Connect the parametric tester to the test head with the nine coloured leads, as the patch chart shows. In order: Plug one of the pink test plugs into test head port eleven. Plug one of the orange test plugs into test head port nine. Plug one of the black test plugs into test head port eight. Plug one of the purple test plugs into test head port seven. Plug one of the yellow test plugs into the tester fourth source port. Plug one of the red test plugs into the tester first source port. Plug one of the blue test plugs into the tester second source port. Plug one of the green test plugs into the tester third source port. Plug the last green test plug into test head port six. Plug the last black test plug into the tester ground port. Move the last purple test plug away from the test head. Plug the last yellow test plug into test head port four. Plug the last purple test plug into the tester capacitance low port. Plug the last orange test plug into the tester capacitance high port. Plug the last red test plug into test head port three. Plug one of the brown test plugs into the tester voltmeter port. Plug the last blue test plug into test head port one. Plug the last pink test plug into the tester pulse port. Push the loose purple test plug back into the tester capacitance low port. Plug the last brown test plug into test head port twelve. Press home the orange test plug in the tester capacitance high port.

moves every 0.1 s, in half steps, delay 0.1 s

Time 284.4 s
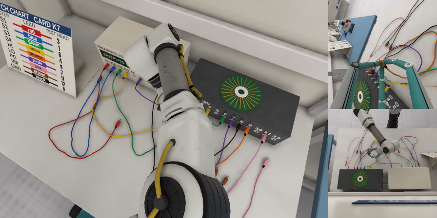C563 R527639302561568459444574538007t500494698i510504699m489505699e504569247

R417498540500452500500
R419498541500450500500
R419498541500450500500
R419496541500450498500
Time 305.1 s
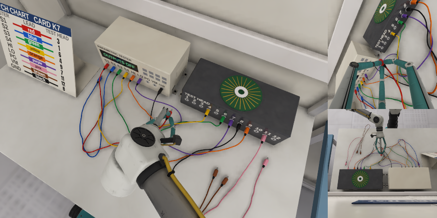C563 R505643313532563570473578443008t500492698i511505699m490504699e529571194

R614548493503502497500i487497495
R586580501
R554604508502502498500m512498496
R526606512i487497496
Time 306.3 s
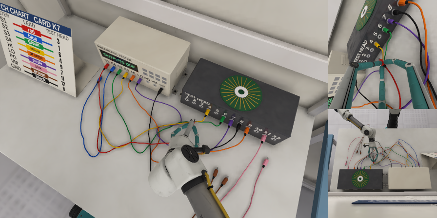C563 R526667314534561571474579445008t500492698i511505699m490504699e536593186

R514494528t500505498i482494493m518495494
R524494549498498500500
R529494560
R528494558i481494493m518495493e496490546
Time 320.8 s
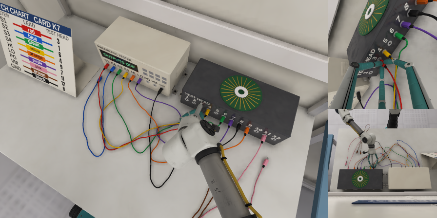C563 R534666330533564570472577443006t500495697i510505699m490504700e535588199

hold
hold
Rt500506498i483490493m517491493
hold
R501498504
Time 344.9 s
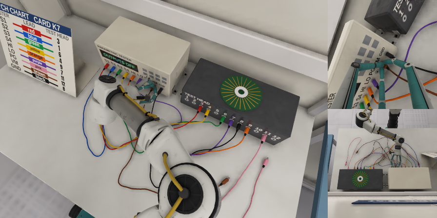C563 R487666360546558567467581452002t500500695i510504699m490504699e510590251

R498500500t500498501i501501500m499501500
R494494492t500497501i501501499m499501499
R491488488t500499500i499500499m501500499
R488474481t500492501i504504500m496503500
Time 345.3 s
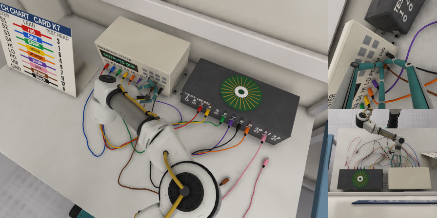C563 R487666360547558567467581453007t500497695i512505699m487505699e510590251

R482462473t500487502i506505500m495505500
R465454465500498500500t500487503e501470488
R444456458498496500500t500491503i503502500e491466496
R413468459496490501500e487470505
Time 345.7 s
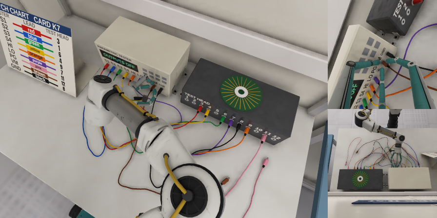C563 R485661356547558567467582453023t500485697i517509699m483509699e511587249

R390480462494484501500t500497501e473478518
R373492465493480503500e469486526
R366494467493480503500e464488533
R362496466493478503500e455494537
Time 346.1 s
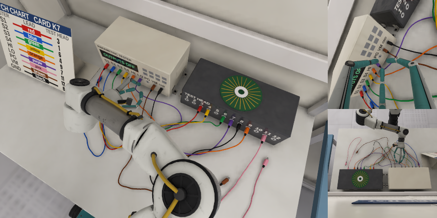C563 R469658350541560569470580448028t500480699i518509699m482510699e507582252

R362498466493478503500e452494538
R364498467493478503500e450490538
R362498466493478505500
R362498466491478504500
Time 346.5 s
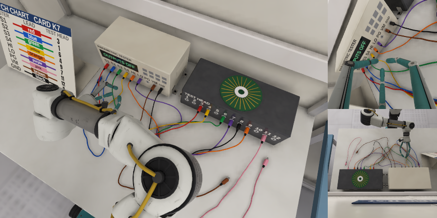C563 R447658345532563571475578442028t500480699i518509699m482510699e499580258

R366500469491478504500
R379516472493480503500
R397534476495484503500
R432550484e464526531
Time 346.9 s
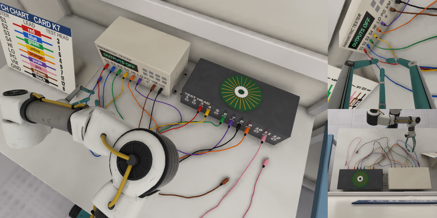C563 R425658340522567571481574436028t500480699i518509699m482510699e489580265

R463552491498494502500
R485538494
R495520497
hold
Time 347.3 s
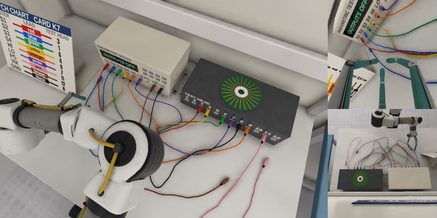C563 R416666338518568571483573434028t500480699i518509699m482510699e484584269

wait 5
R498500500
hold
hold
R491506510t500504500i497499500m504498500
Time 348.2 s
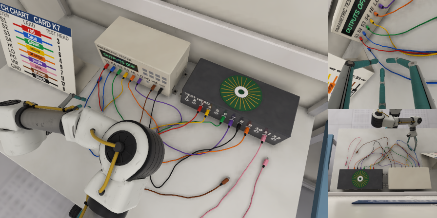C563 R416667338518568571483573434028t500480699i518509699m482510699e484585269

R484514523
R479524536t500504500i497499500
R476530544t500503500i497499500m502499500
R479532536t500502499i497499499m503498499
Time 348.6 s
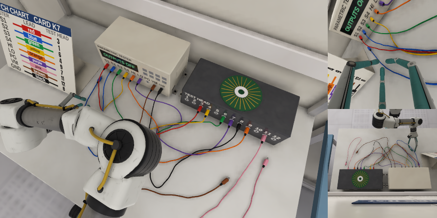C563 R415670341518568571483573434021t500484699i515509699m486508699e482587271

R484532525t500506498i492495497m509495497
R491530512t500499501i501501501m499501501
R495528503t500502500i498499500m502499500
R496522499t500498501i503502502m498501502
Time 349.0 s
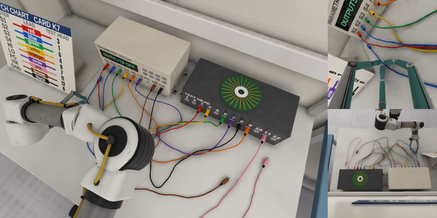C563 R412675346518568571483573434009t500488698i510506697m491505697e479591273

R497514497t500504501i498498501m503498501
R497506497t500503501i498499501
R497506497t500504500i497500501m504499500
R498504498t500506499i496500500m505499500
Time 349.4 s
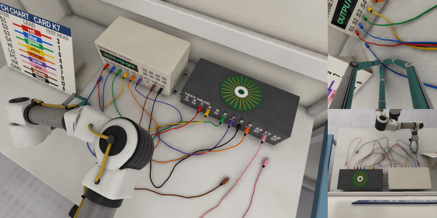C563 R412678346518568571484573434008t500489700i510504699m491503699e478593274

Rt500505500i496500501e500498500
R499502496t500504500i496500501m504499501
R498500491t500505500i496500501m504499500
R500502482t500507499i495499500m506499500
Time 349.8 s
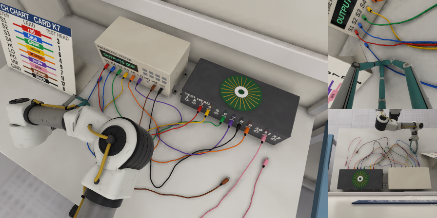C563 R412678346518568571484573434001t500493700i507501699m494501700e478593274

R502500474i494499499m507499499
R502500464t500509498i493499499m507499499
R502502455
R501502449t500509497i491498497m509497497
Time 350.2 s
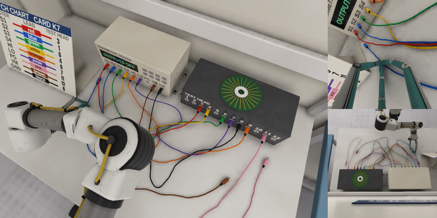C563 R412678343518568571484573434000t500493701i506501700m495501701e479592273

R503502443t500513495i486494494m515494494
R503502441t500514494i485494494m516493493e510492494
R504502439i486494494
R504502439
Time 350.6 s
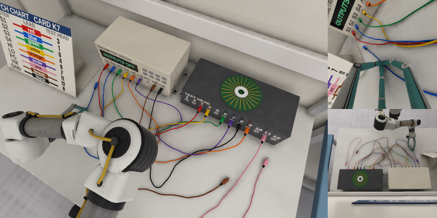C563 R413678334518568571484574434000t500494701i505501700m495500701e481591273

R506502440
R505502442
R504502446
R503500451
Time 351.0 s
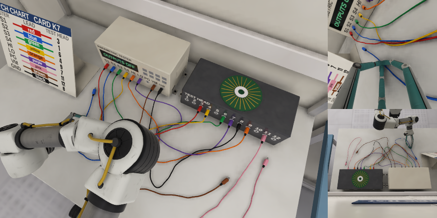C563 R414678325518568572483574434000t500494701i505501700m495500701e482590272

R501500459
R501502467
R499502477t500513495
R499500485t500508496i492497496m509497495
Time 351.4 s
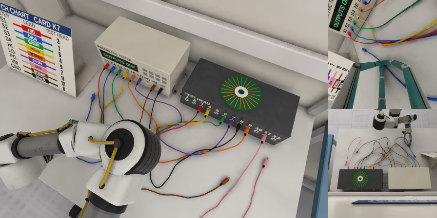C563 R415678319518568571484574434000t500494701i505501700m495501701e482590272

R498498491t500498498i501503498m499503498
Rt500491499i508507499m492507499
Rt500491500i509507500m491507500
Ri510507501m490508501
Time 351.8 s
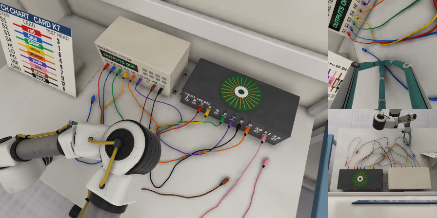C563 R415678317518568571483573434003t500491699i507503698m494502699e482590272

Ri508507502m492507501
hold
Ri506507502m494507502
hold
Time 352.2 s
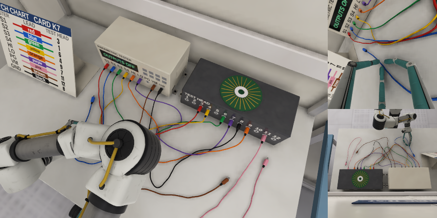C563 R415677317518568571483573434017t500484700i513506698m487506698e482590272

R498494498t500494499i511510502m489510502e503488497
R498480498t500491500i514512502m486512502
R497462495t500493500i514513502m486513502
R494444490i510510501
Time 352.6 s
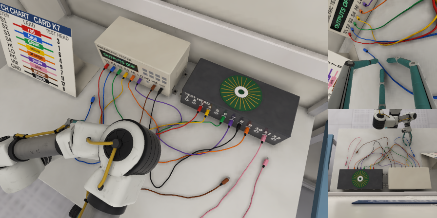C563 R415676317518568571483573434038t500477699i523513699m477513699e482589271

R491434488i501501500m500501500
R491436488i494494500m506494500
R492452490i493493500m507493500
R495472495i494495500
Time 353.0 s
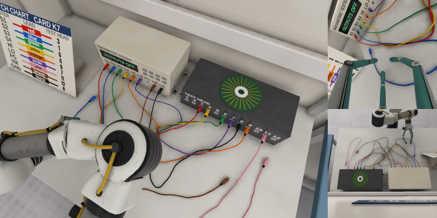C563 R414666315518568571483573434042t500476700i525515700m476515700e483583269

Rm502498499
R496494499
hold
hold
R493482496
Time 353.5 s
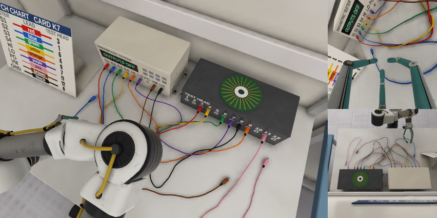C563 R414664315518568571483573434035t500476700i521512700m479512699e483582269

R492466500500504498500e493478496
R497460530500514498500e485478501
R506466565500526500500e478486505
R513482597500532500500
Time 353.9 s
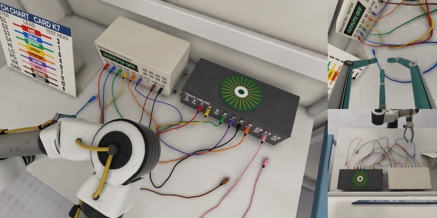C563 R413660315520568571482573434035t500476700i521512700m479512699e482579268

R518500611500534500500
R514524608500528500500
R509540594502520500500
R502546572
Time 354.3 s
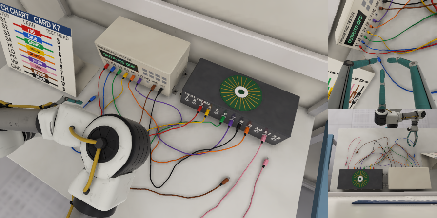C563 R417659332532568565471573438035t500476700i521512700m479512699e477581271

R499542549
R498526528
hold
hold
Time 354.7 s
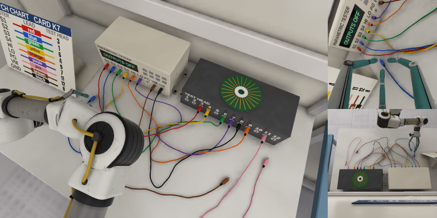C563 R418666341535568564468573440035t500476700i521512700m479512699e474587274

R498500500
hold
hold
R495504511500506500500t500505500i496497500m504498501
R494512525500514500500
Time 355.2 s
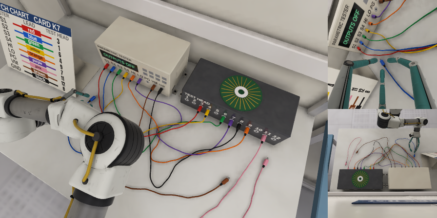C563 R418667342535568565468573440035t500476700i521512700m479512699e474587274

R493520541500522500500m504498500
R493526548500526500500t500504499i494497498m505497498
R494530542500522500500t500501500i499500500m501499500
R495532530500516500500t500499500
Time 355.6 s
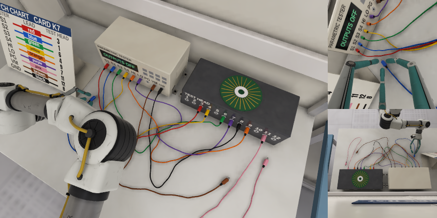C563 R418670347541568561462573443024t500482699i516509700m484510699e468591277

R496534516m499501501
R497532505t500499500
R498522500
Rt500503500i497498500m503498500
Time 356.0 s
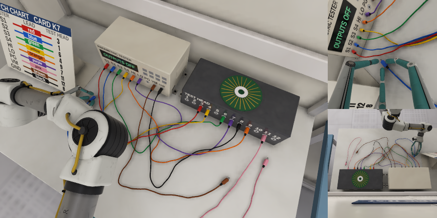C563 R418675351545568558458573446025t500481699i516509700m484510700e463595279

R498504500t500505500i495497500m505497500
R500504500t500505500
R500504500t500505500i495498500m505498500
Rt500505500i499500500m501501500
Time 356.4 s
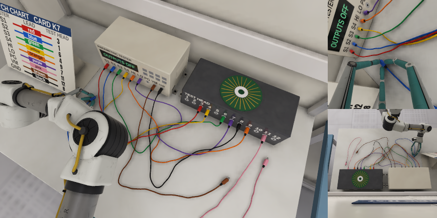C563 R418677351545568558458573446015t500486699i512506700m488506700e463596279

R498502500t500505500
R498502500t500502499i494498498m506498498
Rt500505497i488495496m512495496
Rt500506497i487495495
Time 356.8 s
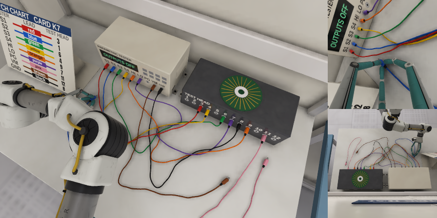C563 R418677351545568558458573446011t500490700i511505700m488505699e463597279

Ri488496496
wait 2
R498478500m512497496
R498454498
R497418497e507450489
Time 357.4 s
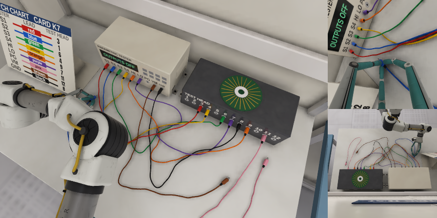C563 R418677351545568558458573446008t500492698i510504699m489504699e463597279

R497390495t500502500i487496496
R495372495
R499364494t500502499
R515368487t500503499
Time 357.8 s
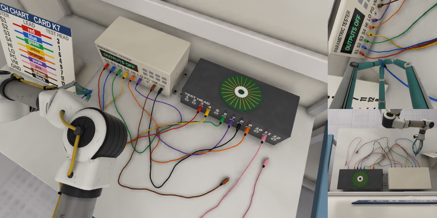C563 R417662351545568558458573446008t500492698i510504700m489504699e465587277

R539378482500498498500i487497495
R572410471500496498500
R601442464503494497500
R619472456503492497500
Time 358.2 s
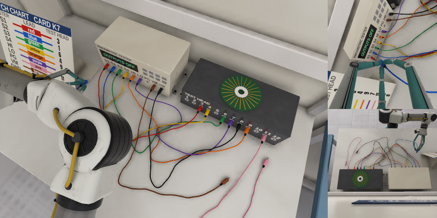C563 R423643348544568558459573446008t500492698i510504700m489504699e471577272

R628488453503492497500t500502499
R630496452503492497500e627496418
R632498452502492498500e623500409
R630498452502492498500m513497496
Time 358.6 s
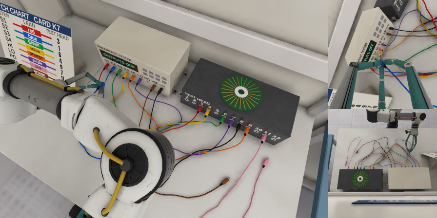C563 R443639342543566562463575445008t500492698i510504699m489504699e491575261

R630500452502492498500
R630498454503492497500
R630498454503494497500e604522378
R630498454503494497500e598526369
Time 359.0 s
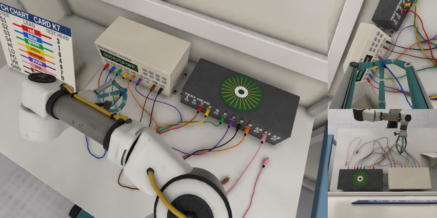C563 R464639335540565565466576445008t500492698i510504699m489504699e511576244

R630500454503492497500e590528359
R630500454503492497500
R630500454503492497500t500501500i487498495
R627506455502492498500
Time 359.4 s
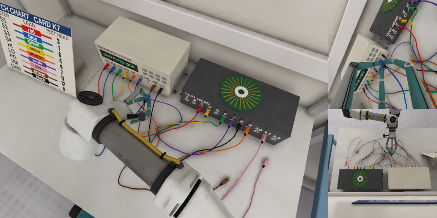C563 R486640327538563568469578445008t500492698i510504699m489504699e526580222

R620520460502492498500e548554361
R597554473502494498500e534556395
R569588487e522556439
R539612501m514498495e515558481
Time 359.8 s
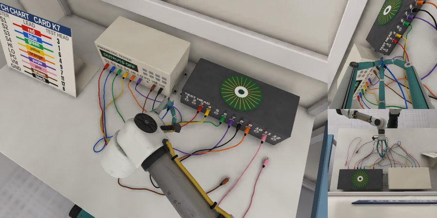C563 R506643321536562570472579445008t500492698i510504699m489504699e534588201

R521618509e509550504
R508602510
R502576509
R499544504
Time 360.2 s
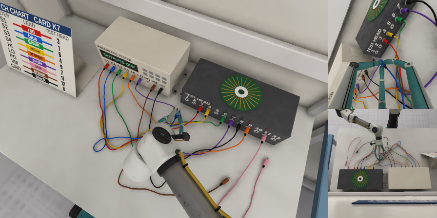C563 R511661322535561571473579445008t500492698i510504699m489504699e536596200

hold
hold
R496500499
hold
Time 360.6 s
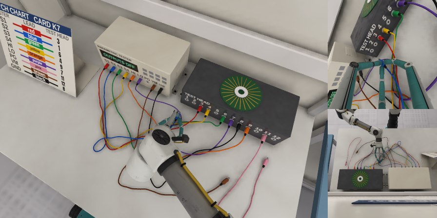C563 R512667323535561571473579445008t500492698i510504699m489504699e536599202

Ri486497495
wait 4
R505494513500498500500t500504499i481495493m518495493
R514490528498496502500t500505498m519494492
R526490547i480495492m520494492
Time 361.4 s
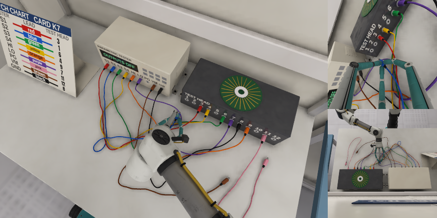C563 R512667323535561571473579445008t500492698i510504699m489504699e536599202

R532490559498496502500t500504499m519495493e495490523
R530494556498496502500i481495493e494494525
R524494547
R517494535t500503499
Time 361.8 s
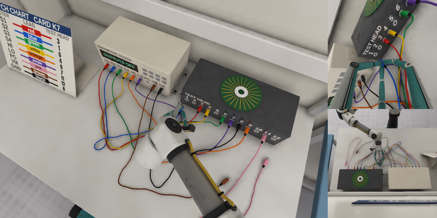C563 R516666331533563570473578443007t500493698i510504699m490504699e535598205

R511496525
R506498518
R505500513
R506500512
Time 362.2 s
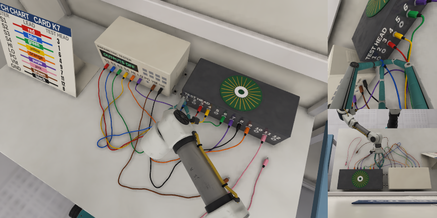C563 R519666336532563570474577443007t500493698i510504699m490504699e535598208

R504500511m520495492
R504498509
hold
hold
